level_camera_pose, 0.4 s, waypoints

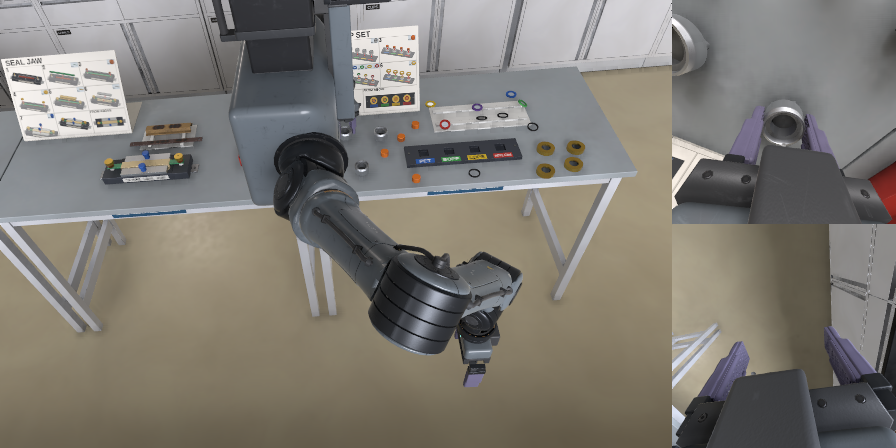R 201 1006 466, 0 100 0, 2 0 -100, 94. L -47 1233 1449, 0 100 0, -92 0 -40, 47. Base. Camera 1265, -5 77 64, 100 6 0
R550751366500600500502500400094 L488808612500600500408500460047 B500500500

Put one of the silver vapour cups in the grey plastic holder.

L496798611500600500408500460041
